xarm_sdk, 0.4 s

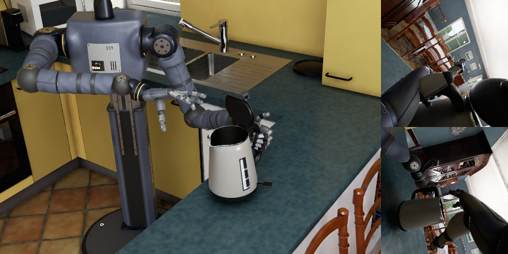R 467 330 241, 55 52 -65, -26 85 45, 96, tips 15 -12 123, 26 134 107, 4 153 102, -13 107 122, -28 104 102. L 513 577 188, 97 -20 14, -21 -97 10, 0, tips 95 -63 79, 19 -33 77, 6 -33 73, -9 -31 67, -11 -22 78. Camera 1983 593 1040, -87 -13 -48, -12 99 -6
right.set_servo_cartesian([466.9, 330.2, 240.5, 145.2, 37.2, 174.3])
right.set_gripper_position(850)
right.move_thumb(15.2, -12.4, 122.9)
right.move_index(26.0, 134.3, 107.0)
right.move_middle(4.5, 153.4, 101.7)
right.move_ring(-12.5, 106.7, 121.6)
right.move_little(-28.2, 104.4, 102.2)
left.set_servo_cartesian([513.2, 576.6, 187.8, 34.9, -80.0, 133.4])
left.set_gripper_position(0)
left.move_thumb(94.6, -62.5, 78.8)
left.move_index(19.4, -32.6, 77.5)
left.move_middle(5.5, -33.1, 73.3)
left.move_ring(-9.4, -30.8, 67.2)
left.move_little(-10.8, -22.3, 78.4)

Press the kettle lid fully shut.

right.set_servo_cartesian([465.1, 327.1, 240.6, 145.0, 37.3, 174.1])
right.move_thumb(14.9, -12.0, 123.1)
right.move_index(26.0, 138.6, 102.7)
left.set_servo_cartesian([535.6, 520.5, 168.1, 36.3, -78.9, 136.7])
left.move_thumb(94.6, -62.7, 78.7)
left.move_index(19.7, -32.7, 74.9)
left.move_middle(6.7, -34.1, 68.0)
left.move_ring(-9.3, -32.4, 63.4)
left.move_little(-9.3, -21.7, 76.1)
